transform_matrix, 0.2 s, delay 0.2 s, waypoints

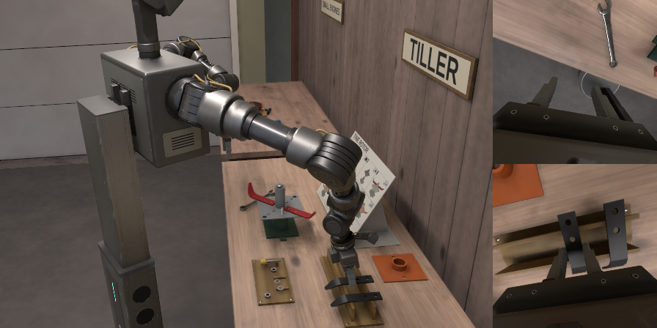R 385 -517 889, 18 -10 -98, -48 -88 0, 30. L 440 260 1021, 0 0 -100, -35 -94 0, 64. Base. Camera -485 -1333 1808, 49 77 -42, 83 -55 -4
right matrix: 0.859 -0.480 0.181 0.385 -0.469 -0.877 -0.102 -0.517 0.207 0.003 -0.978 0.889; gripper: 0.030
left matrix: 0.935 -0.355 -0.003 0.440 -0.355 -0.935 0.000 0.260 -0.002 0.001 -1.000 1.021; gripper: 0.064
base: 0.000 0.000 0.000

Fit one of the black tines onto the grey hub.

right matrix: 0.851 -0.494 0.179 0.385 -0.483 -0.869 -0.105 -0.517 0.208 0.003 -0.978 0.897; gripper: 0.020
left matrix: 0.934 -0.357 0.006 0.440 -0.357 -0.934 -0.009 0.260 0.009 0.006 -1.000 1.021
base: 0.000 0.000 -0.001
